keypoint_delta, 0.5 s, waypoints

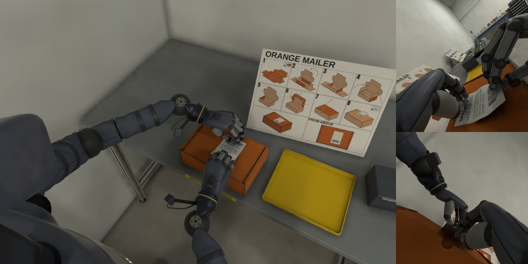R 22 712 467, 35 45 82, 19 -89 41, 0, tips 15 41 124, 21 52 125, 4 52 124, -12 48 121, -27 50 110. L 74 719 535, 50 85 -17, -80 53 28, 0, tips 16 -42 123, 21 -56 126, 4 -56 125, -13 -57 122, -27 -60 109. Base. Camera 1675, -6 78 63, 100 7 0

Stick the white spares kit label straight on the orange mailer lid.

R503492504500505497502497501t500497500i500501500m500502500r500501500l500501500 L502510499484511506514491495t497519504i500500500m500500500r500500500l500500500 B500500500
